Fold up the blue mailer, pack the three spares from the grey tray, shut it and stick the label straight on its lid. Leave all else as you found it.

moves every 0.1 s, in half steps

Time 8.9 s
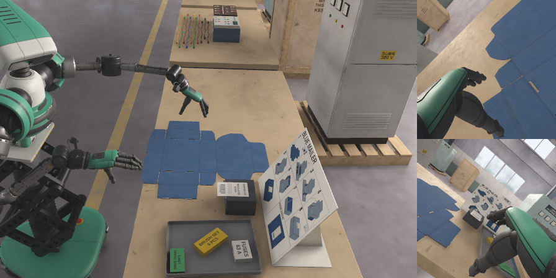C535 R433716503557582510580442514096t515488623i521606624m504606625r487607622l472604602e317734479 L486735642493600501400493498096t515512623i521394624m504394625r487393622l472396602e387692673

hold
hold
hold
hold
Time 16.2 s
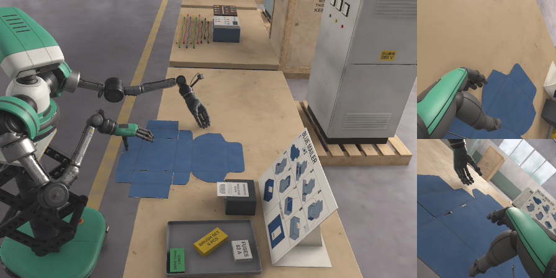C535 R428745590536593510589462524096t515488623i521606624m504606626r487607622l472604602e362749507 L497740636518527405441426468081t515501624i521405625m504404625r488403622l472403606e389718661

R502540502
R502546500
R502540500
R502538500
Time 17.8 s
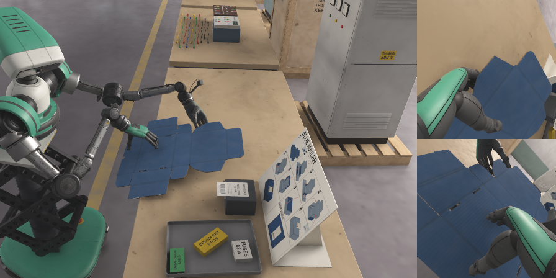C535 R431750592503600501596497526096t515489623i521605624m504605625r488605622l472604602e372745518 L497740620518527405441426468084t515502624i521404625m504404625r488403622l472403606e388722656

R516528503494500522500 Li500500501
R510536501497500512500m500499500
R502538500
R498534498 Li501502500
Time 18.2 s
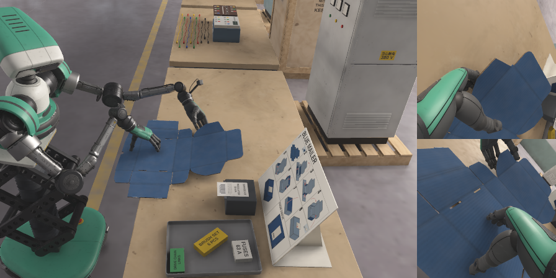C535 R433753593497600499596504526096t515490624i521604625m503602624r488605622l472602603e373744521 L496740620518527405441426468085t515503624i521403626m504404625r488403622l472403606e388722656

Rm501502502
R500530498497500510500
Rm501502503 Li500502500
Ri500499500m501503503 L500500498500502498500
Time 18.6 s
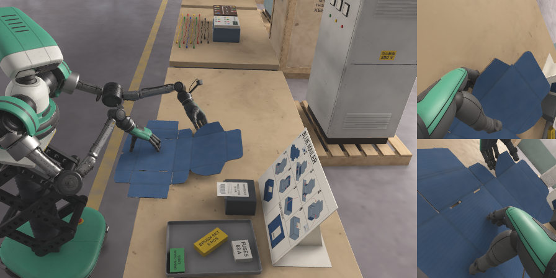C535 R433754593498600499597502526096t515490624i521604625m504602623r488605622l472602603e373744520 L496740620518527405440426468084t515503624i521404625m504404625r488403622l472403606e388722656

L485490489501516486500
Rm501504503 L467480482502530474500
Rm501504503 L455476481498540472500
Ri500501500m501505503 L451476486494546473500
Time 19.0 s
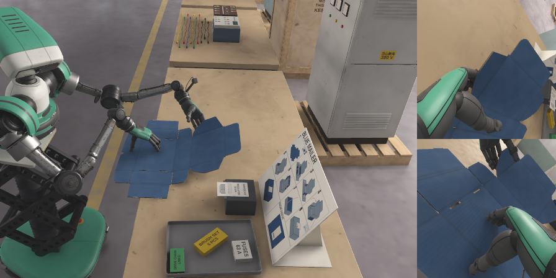C535 R433754593499600499597501526096t515490624i521603625m503602624r488605622l472602603e373745520 L489736618505525403426436480086t515503624i521400624m504404625r488403622l472403606e385727658

L448480492494548473500i500507502
Rm502506503 L444484492494548471500i500508502
L440490492494546468500i500509502
Rm502507502 L438500495496542466500
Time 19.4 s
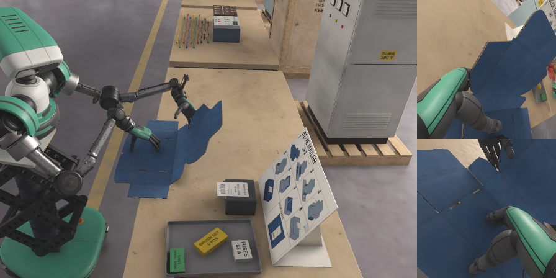C535 R433753593499600499597501526096t515490624i521604625m504602626r488605622l472602603e373744520 L476732617478524405412454509085t515503624i521402625m504404625r488403622l472403606e383729660

L438510499497538462500i499507501
L440518502495536462500
Rm501507501 L446526502495534462500i499507501l499500500
Rm501508501 L453526507493532461500t500499500i499508501m500501500r500501500
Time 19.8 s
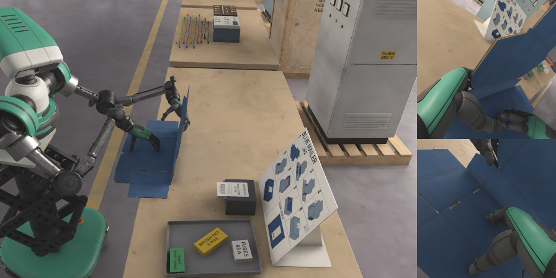C535 R433753592499600499597501526096t515490624i521604625m504602626r488605622l472602603e373745520 L463734617463531412407482533084t515503624i521404625m504403625r488403622l473403606e377736661

L455528507495528466500
L459530507496524472500t500498500i499503500m500502500r500502500l499500500
Rm501508500 L469526506497518480500i499503500r500501500
L486518505499510490500t500497501i499501500m500501500r500503500l500502501
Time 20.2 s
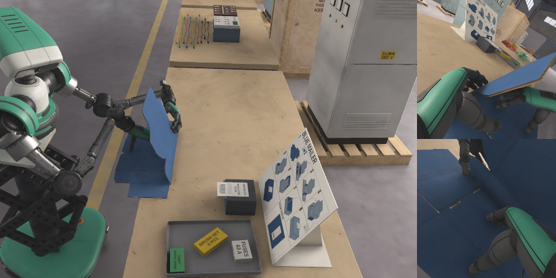C535 R433753592499600499597501526096t515490624i521604625m504603626r488605622l472602603e373745520 L453739618456538418413504549081t515501624i521407626m504404625r488404621l472405607e373740661

Rm501508500 L520506503501496508500t500499500m500503500r500502500l500499500
L550494500502486524500t500497500m500501500r499501500l500501501
Rm502508500 L560494498504476534500t500493500i500502500m500502500r499502500l500503501
L554500496507470539500t500491500i500504500l500503501
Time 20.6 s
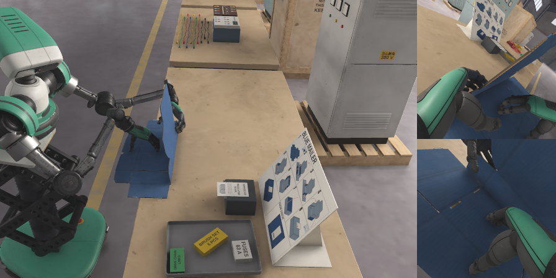C535 R433753592499600499597501526096t515490624i521604625m504603625r488605622l472602603e373745520 L460738618459533415409493542077t515497624i521406626m504405625r487405621l473407608e377737661

L546504497509464539500i500505500m500502500r500502500l500502501
L542504499509462541500t499502500i500499500m500503500r500503500l500499500
Rm501509501 L542506505507464541500i500502500m500504500
L541506515507468537500t500503500i501500500m500503500r500503500l500501500
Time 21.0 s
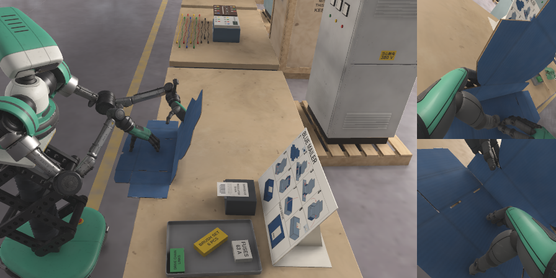C535 R433754592499600499597501526096t515490624i521604625m504603625r488605622l472602603e373745520 L467738617471529409407468520070t515493624i521408626m504408625r487408621l473408608e377736661

L536506531508476533500t500497500i500501500m499500500r500505500l500503501
L531506546508480529500t500492500i500502500m499500500r500502500l500501500
L522504558506486523500t501486500i499506501m500502500
L512504557505492516500t500503500i500503500
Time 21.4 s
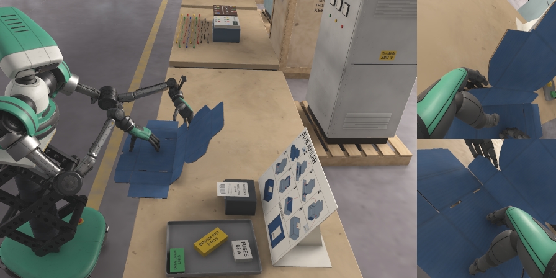C535 R433753592499600499597501526096t515490624i521604625m504603625r488605622l472602603e373745520 L474738626481528406416446501063t515488624i521411626m504410625r487411621l473412610e380731664

L505504536
Rm502510500 L505504514
L506504502500500502500
L506504500
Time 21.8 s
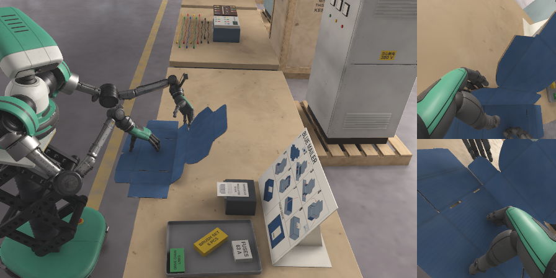C535 R433753592499600499597501526096t515490624i521604625m504603625r488605622l472602603e373745520 L474738631481528406418443500068t515494624i521412626m504411625r487411621l474413610e381729666

hold
Rm501510500
Lm500501500
L508506501
L510508501
L510508501
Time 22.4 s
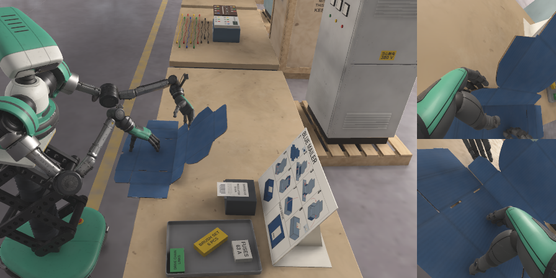C535 R433753592499600499597501526096t515490624i521604625m504604625r488605622l472602603e373745520 L474738631481528406418443500068t515495624i521412625m504411625r487411621l474413610e381729666

hold
hold
L476504500499500490500t500499500m500501500r500501500l499497499
L448502498496502478500t500499500m499500500l499498499
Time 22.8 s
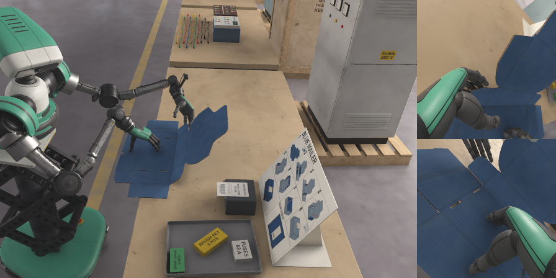C535 R433753592499600499597501526096t515490624i521604625m504603625r488605622l472602603e373745520 L473739631482529406416445500068t515495624i521412625m504411625r487411621l474413610e379731666

L432502497494502473500t500495500i500502500m500502500r500506500l499502499
L430504493496502476500t500490500i498507500m500503500
L439502478496498474500t501484499i499510500m500505500
Rm502511500 L451502462496496474500i499509500
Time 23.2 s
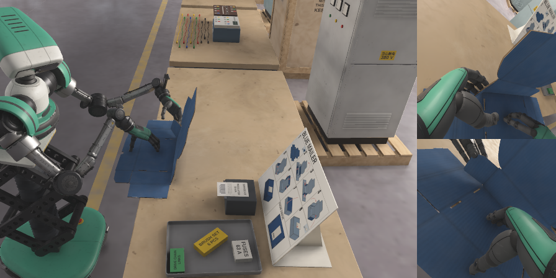C535 R433753593499600499597501526096t515490624i521604625m504604625r488605622l472602603e373745520 L458738628488530405407464500057t515486624i521414625m504414625r487417621l473415609e362746669

L466502449496494478500t500506500i500502500m500501500r500498500l500499500
L480502442495492482500t499510500i500501500m500501500r500498500l500499500
L494504439497494486500m501500500l500499500
L502506448499496488500t500504500i501500500m500499500l500498500
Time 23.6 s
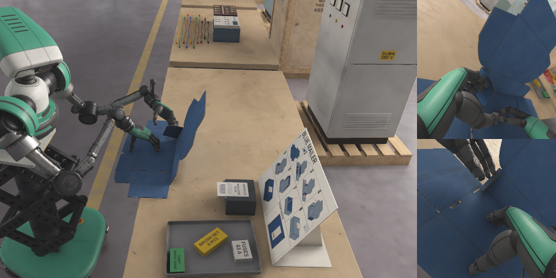C535 R433753592499600499597501526096t515490624i521604625m504604625r488605622l472602603e373745520 L453738618497529404403477496058t515488624i521416625m504416625r487415621l473414609e353754663

L488504493501500488500t500502500i500499500r500499500
R500526498497500512500 L471502540505504488500t500502500i500498500m500498500r500498500l500498500
R484498495500504502500m501511501 L466498552511512483500t500502500i500497500
R465468487503508488500 L469498534520522477500t500502500i500497500m500498500r500498500l500499500
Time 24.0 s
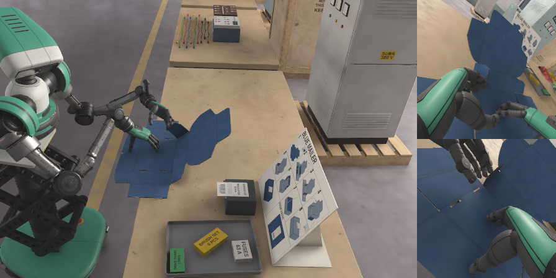C535 R431753592500600499597501524096t515490624i521604625m505611626r488605622l472602603e372745519 L447738620498533406401489498063t515492624i521414625m504414625r487414621l473412609e347755666

R448450474508512469500m499499500 L473498510530530474500t500502500
R431454463509516455500t500505501i500497501m499491500r500497500 L470494494536534471500t500502500m500498500r500498500l500498500
R426480465508520446500t500511501i500491501m499484500r500492500l500496502 L469496488538536469500t500502500i500499500m500498500l500499500
R432502473506520442500t500514500i500488500m499484499r500488500l500493503e435514433 L473498488538538469500t500502500i500498500m500498500r500498500l500498500
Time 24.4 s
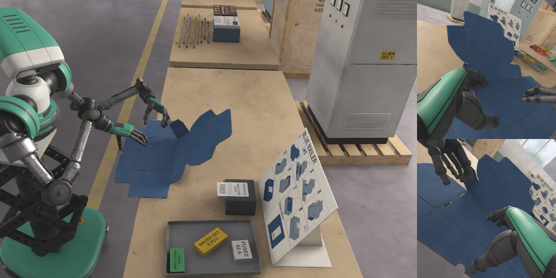C535 R422745586525597503596475514096t515492624i521603625m505608626r488603622l472602603e363749509 L442738621488553416402505518066t515493624i521413625m504413625r487412621l473410609e349752672

R441520482506516442500i500490500r500488500e435508435 L481502487538538469500t500502500m500498500r500498500
R449526486506510442500t500503499i500493499m500490499r500495500l500496502e438502439 L489504481538536471500t500502500i500498500
R459526485506494450500t500502500m500495500r500496500l501494503e447484426 L502508470540534473500t500502500i500498500m500498500r500498500l500498499
R473522484507476458500i500498500m500494501 L515512463544534473500t500502500
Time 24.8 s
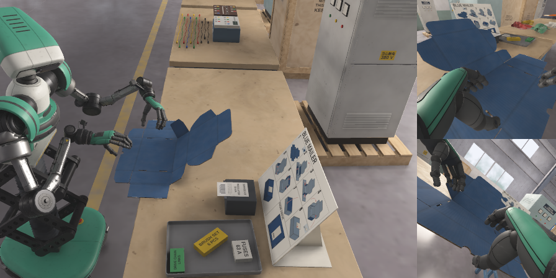C535 R411748582563578503578437504072t515504624i521589625m504592625r488591622l472596606e350749495 L438739619482578440413516547070t515496624i521410625m504411625r487410621l473410609e356746675

R491520481506464466500 L523514458544534473500t500502500i500498500m500498500r500498500
R505520482504460474500m500498500 L527516456544534475500t500502500m500498500l499496499
R531514488503466480500 L527518456544532475500t500502500i500498500m500498500r500498500
R548510496505474484500 L525520460544532475500t500502500m500498500l499496498
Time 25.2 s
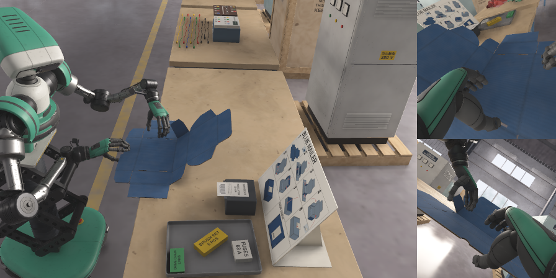C535 R413752579576560525557420519068t515505624i521589626m504588625r488589622l473590609e345737478 L444744610489597477434510574075t515498624i521408625m504408625r487408621l473407608e369739672

R538504499503486490500 L523526464538530477500r500498500
L522532470527526482500i500499500
L517540481515522489500l500501501
L513546493504516494500
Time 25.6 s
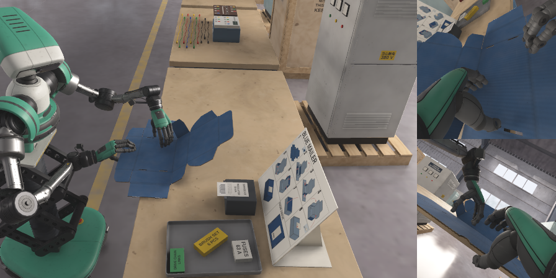C535 R418753579577556531552417521068t515505624i521589626m504588625r488589622l473590609e346734476 L449751605499600500451500587077t515499624i521407625m504407625r487406621l472405607e375735668

R500500500 L506546498
L502538500500502500500l500499500
L498540502
Lm500497501
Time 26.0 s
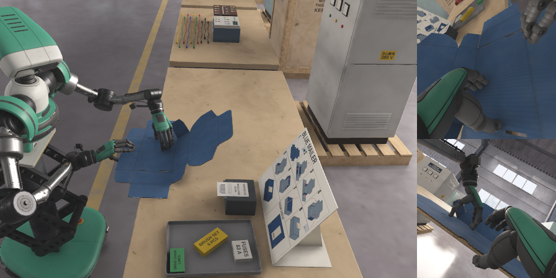C535 R417752579577556530552417521068t515505624i521589626m504588625r488589622l473590609e346734476 L450753604502600500454501589078t515501624i521407625m504409624r487406621l472406608e375735667

hold
Lm500496501
Lt500498501m500496502
Lm500495502
Lt501497501
R510502503 Lt501497501
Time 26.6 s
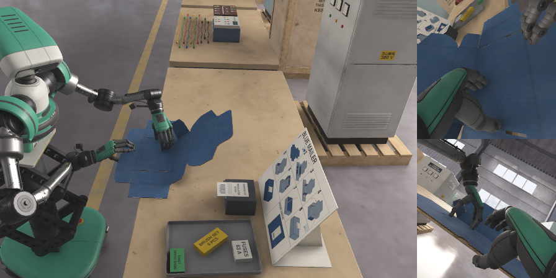C535 R417752579577556530552417521068t515505624i521589626m504588625r488589622l473590609e346734476 L450753604502600500454501589078t515501624i521407625m504409625r487406621l473406608e375736667

Lm501494502
Lm501493502
Lt501497501
Rt499501500 Lt501496501m500492502
R508496499t499500500m500501500l500501500
R510474497500504504500e510490495
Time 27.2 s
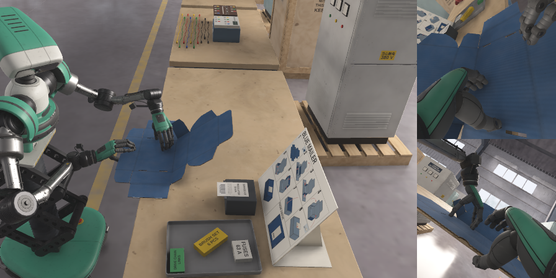C535 R417752579577556530552417521069t515504624i521589626m504588625r488589622l473590609e347734476 L450753604502600500454501589078t515500625i521407625m504409625r487406621l473406608e375736667

R516454495500506506500t499498500i500503500m500504500r500503500l500503499e518486497 Lm500491502
R524448496497508508500t499498501e524490502
R532458498495508510500i500504500r500504500l499504499
R540488507495506512500t498501501i500503500m500502500r500503500l499503499 Lm500490501
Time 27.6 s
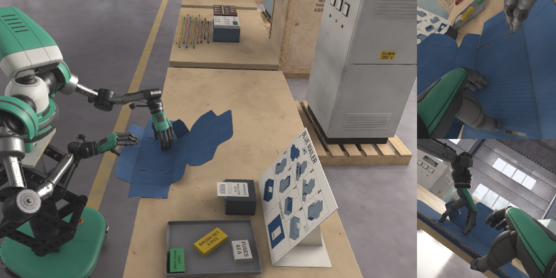C535 R420743578576559526556420519079t516497624i521591626m504592625r488592622l473593608e351733477 L450753604502600500454501589077t515500625i521407625m504408625r487406621l473406608e375736667

R547518511495504512500t498502501i500504500m500504500r500504500l500504498 Lt501497500
R551536516495500514500m500503500
R551540514495500518500m500503500l500503499 Lm501490501
R545536509492500525500t499505501m500501500r500501500 Lm501490501
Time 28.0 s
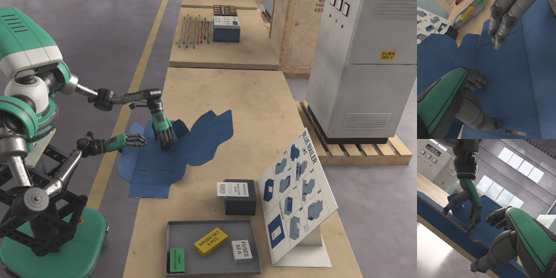C535 R428746581571567523564426521086t514494624i521595626m504595625r488596622l473594607e356735482 L450753604502600500454501589077t515499624i521407625m503407625r487406621l473406608e375736667

R538530503489500535500t499505501 Lm501490501
R528522498487500543500e545474511 L500540500t501498500
R524520496484500549500t501501500m500499500r500498500l500498501e551468512
R527518492482500551500t501504500i500498500m500498500r500494500l500495502e551468518
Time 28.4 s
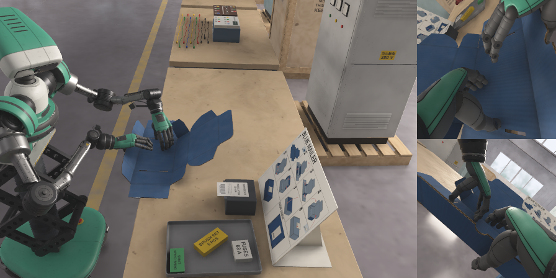C535 R432751581547587515583450527082t514498625i521595626m504596625r487596622l472597606e365730484 L450753604502600500453501588077t515499624i521407625m504407625r487406621l473406608e375736667

R527514488482500553500t501506501i500497500e549468522
R527512486484500553500m500498500e548468526 Lm501490501
R525510486484500551500t499499499i500501499m500501500r500504500l500503499
R523512488487500543500i500502500m500501500 L500540500t501499501
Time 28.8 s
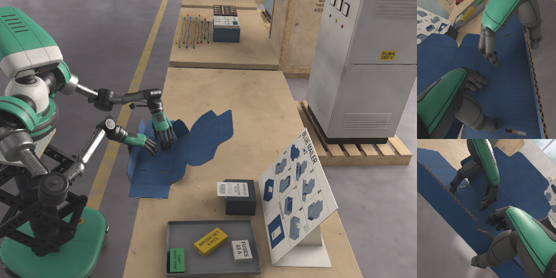C535 R434753579513599504594486531076t516502625i521593625m504594625r488591622l472593608e375724490 L450753604502600500453501588077t515499624i521407625m504407625r487406621l473406608e375736667

R519516491492500531500t499496499m500501500 Lm501489501
R513526493495500518500t499498499
R508534495
R506534494
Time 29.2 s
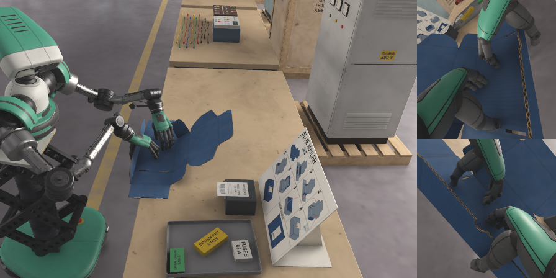C535 R435754578501600499595499531082t516497624i521595626m504595624r487595622l472596607e378723493 L450753604502600500453501588078t515499625i521407625m504405625r487406621l473406608e375736667

Rt498501500m500500501
Rt498501501 Lm501493501
Lm501494501
Rm500500502 L500532502t501496500i500502500m500498500
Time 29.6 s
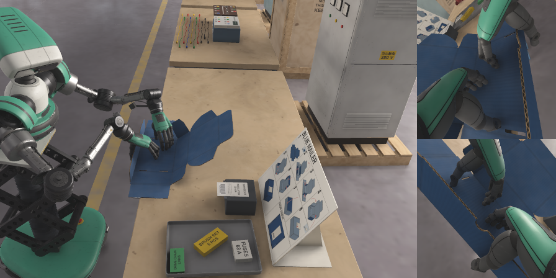C535 R435754578501600500595499531082t515497624i521595626m504595624r487595622l472596607e378723493 L450753604502600500453501588079t515499625i521407625m504403625r487406621l473406608e375736667

L499502508498496504500t501492500i500504500m500501500
Rt499502500m501500502 L497470516492492503500t501491500i500505500m500503500
L492450527482484505500t501495500i500503500m500506500
Rt499502500m500503502 L483454541475478510500t500504500i500499500m500502500r500503500l500501500
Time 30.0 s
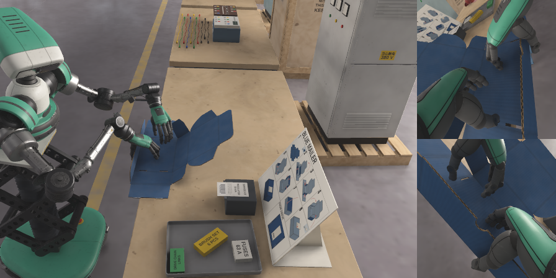C535 R436754578502600500595498531080t515499624i521595626m505592625r487595622l472596607e378723492 L448746608500600492446507584068t515491625i521411625m504406625r487406621l473406608e374736670

R500532494499502508500m500504502 L474476556467470518500t500505500i500499500
R502532494 L471490566460464521500m500504500r500503500l500501501
Rt500501501m500504503 L471496570458462523500
L469498570456462523500t500499500i500501500m500503500r500502500l499499500
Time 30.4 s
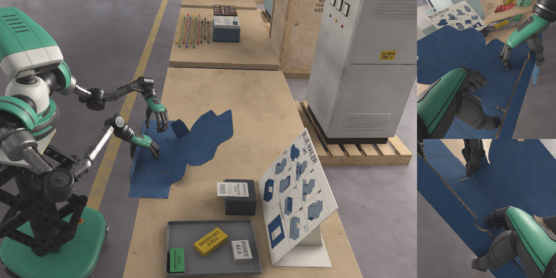C535 R436754578502600500595498531080t514499625i521595626m504592625r487595622l472596607e378723492 L440743621492592463425519563071t515496625i521410625m504409625r487409621l473409608e360742678

Rm500506502 L469500570456464525500t500498500
Rt500502500 L469500568458464525500t500493500i500504500m500501500r500502500l500501501
Rt501500500m499502501r500498500l500499501 L470502560458464523500t501487500i500507500m500503500
Rt500504500i500498500m500499500r500493500l500495502 L472506550458462521500i500507500m500504500r500502500l500501500
